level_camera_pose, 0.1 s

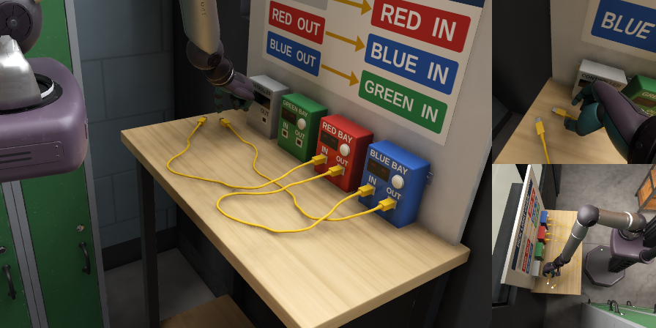R -19 469 1144, -21 90 37, 88 0 48, 18, tips 15 23 125, 15 70 125, 7 43 74, -10 40 66, -21 39 59. Base. Camera 1413, 3 48 88, 100 -5 0
R495617536479590537588500548018t500500500i500500500m500500500r500500500l500500500 B500500500

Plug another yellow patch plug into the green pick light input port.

R494620539480590538588500548018
